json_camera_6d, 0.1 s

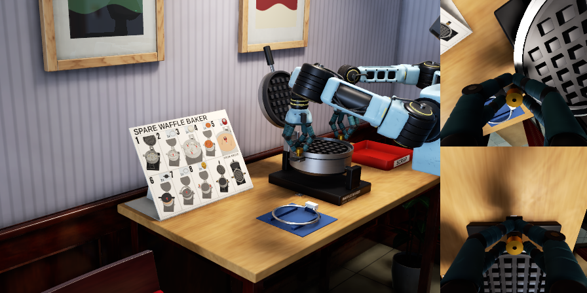R 461 -47 1934, -1 96 27, 70 20 -68, 0, tips 19 -5 130, 19 8 131, -19 21 131, -19 -18 131. L 260 -1 1763, -2 96 28, 97 -5 24, 0, tips 19 4 131, 19 -8 131, -19 -18 131, -19 21 131. Base. Camera 664, 1 -96 -28
{"right": {"position": [0.461, -0.047, 1.934], "rotation": [0.712, -0.185, 0.677, 0.702, 0.202, -0.683], "gripper": 0.000, "thumb": [0.019, -0.005, 0.130], "index": [0.019, 0.008, 0.131], "middle": [-0.019, 0.021, 0.131], "ring": [-0.019, -0.018, 0.131]}, "left": {"position": [0.260, -0.001, 1.763], "rotation": [-0.245, -0.272, 0.931, 0.969, -0.053, 0.240], "gripper": 0.000, "thumb": [0.019, 0.004, 0.131], "index": [0.019, -0.008, 0.131], "middle": [-0.019, -0.018, 0.131], "ring": [-0.019, 0.021, 0.131]}, "base": [0.000, 0.000, 0.000]}

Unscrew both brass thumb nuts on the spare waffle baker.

{"right": {"position": [0.452, -0.048, 1.940], "rotation": [0.198, -0.270, 0.942, 0.980, 0.069, -0.186], "gripper": 0.000, "thumb": [0.019, -0.002, 0.129], "index": [0.019, 0.004, 0.129], "middle": [-0.019, 0.016, 0.130], "ring": [-0.019, -0.013, 0.129]}, "left": {"position": [0.250, 0.000, 1.758], "rotation": [-0.751, -0.195, 0.631, 0.660, -0.201, 0.724], "gripper": 0.000, "thumb": [0.019, 0.002, 0.129], "index": [0.019, -0.004, 0.129], "middle": [-0.019, -0.014, 0.129], "ring": [-0.019, 0.017, 0.130]}, "base": [0.000, 0.000, 0.000]}
